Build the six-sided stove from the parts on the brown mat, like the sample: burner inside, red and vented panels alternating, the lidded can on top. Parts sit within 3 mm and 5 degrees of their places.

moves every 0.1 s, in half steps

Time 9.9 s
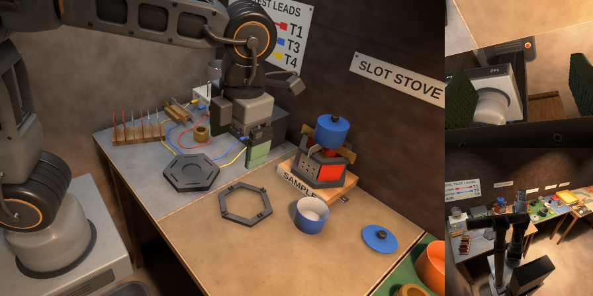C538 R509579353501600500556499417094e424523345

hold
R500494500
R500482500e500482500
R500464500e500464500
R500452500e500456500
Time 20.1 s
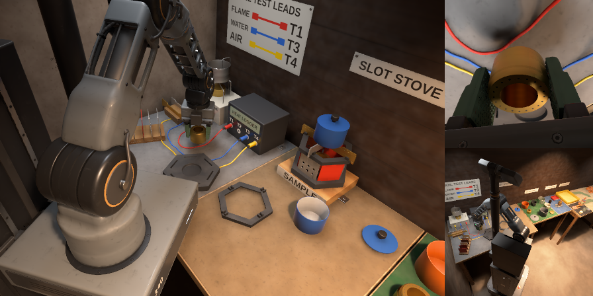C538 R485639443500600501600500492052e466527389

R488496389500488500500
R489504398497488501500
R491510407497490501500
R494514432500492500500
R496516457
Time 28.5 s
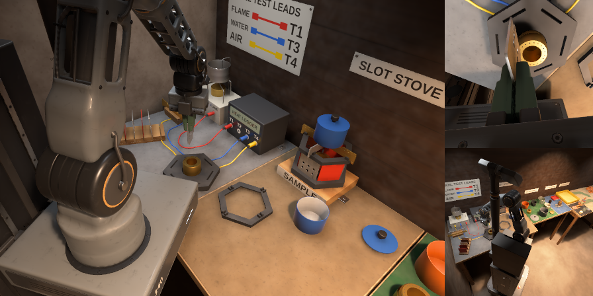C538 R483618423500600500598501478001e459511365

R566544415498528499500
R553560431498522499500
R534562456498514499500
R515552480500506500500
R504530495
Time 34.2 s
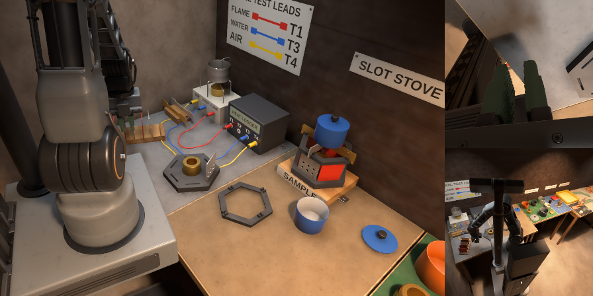C538 R435624431500600500595500530014e440510375

hold
hold
hold
R506488518
R512478538500502500504
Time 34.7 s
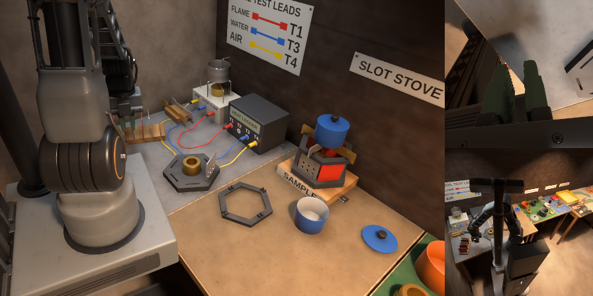C538 R436623432500600500595500530014e441510375

R521480569500504500500
R526490593500506500500
R529510601500506500500
R528526594502506501500
R520536562
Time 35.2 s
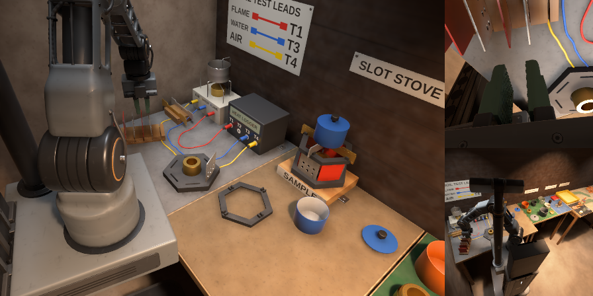C538 R442623455500600500597500525018e443518390

R511536531
R502522510
hold
hold
hold
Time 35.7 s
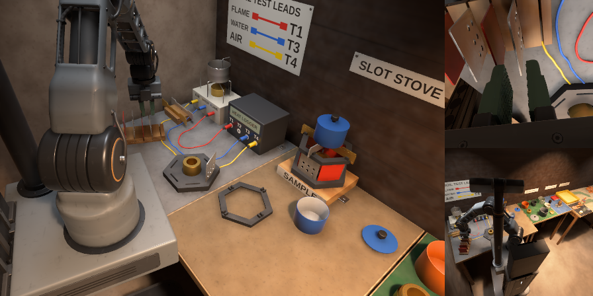C538 R444627459500600500597500525018e443522395

R501514507500500500497
R504528512500500500497
R502536512
R501534507
R501530503
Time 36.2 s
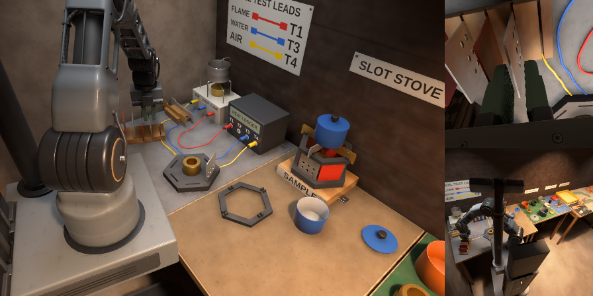C538 R444635461500600500597500525015e444526401

R501524498
R501514498
hold
hold
R500498500500502500485
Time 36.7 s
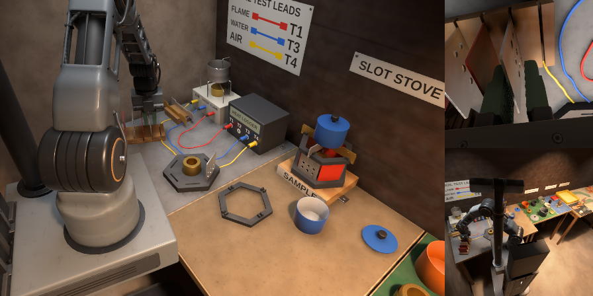C538 R444638461500600500597500525015e444527402

hold
hold
hold
hold
hold
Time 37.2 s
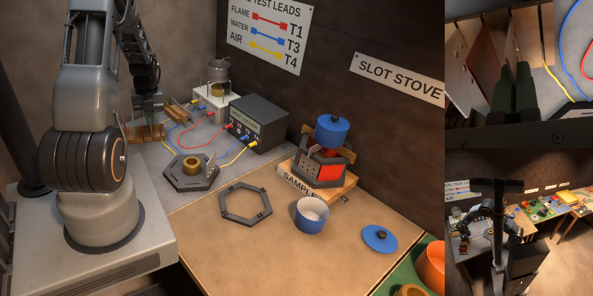C538 R444638461500600500597500524001e444527402

hold
hold
R500478500
R501458498500498500500
R510450491500488500500
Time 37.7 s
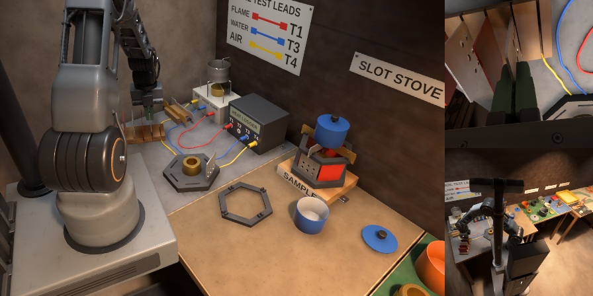C538 R444632461500600500597500526001e444525399

R523454481500476500500
R541462469500456500500
R557474457500440500500
R565484449500432500500
R568492446500428500500
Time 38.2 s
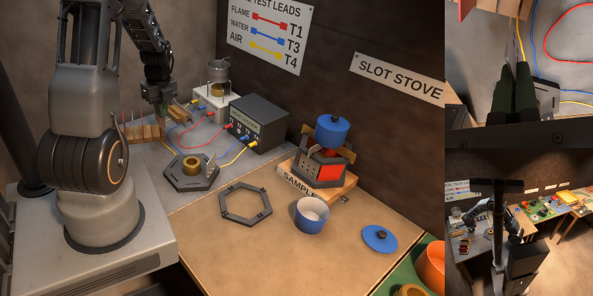C538 R458624451500600501573500569001e448517389

R567498448500426500500
R568502446500424500500
R568508446500424500500
R567516448500428500500
R560522454500434500500
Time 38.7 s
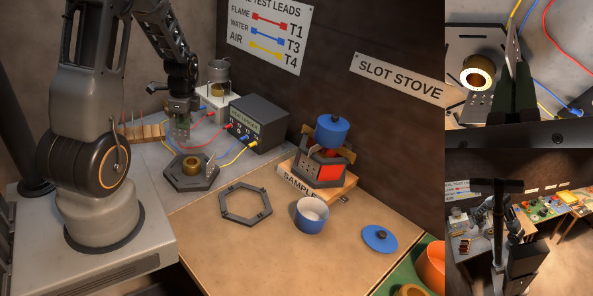C538 R477626436499600501513499599001e456514382

R552528459500442500500
R536532472498460499500
R520530484499478497500
R507518494501490498500
hold
